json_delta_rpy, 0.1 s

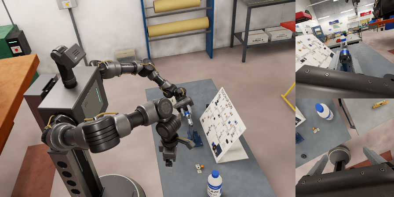R 553 -258 1075, 0 0 -100, 0 -100 0, 110. L 582 268 879, 27 -96 0, -86 -24 -44, 30. Base. Camera 681 -961 1967, -21 77 -61, 98 17 -12

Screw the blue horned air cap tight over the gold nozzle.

{"left": {"grip": 0.41}}
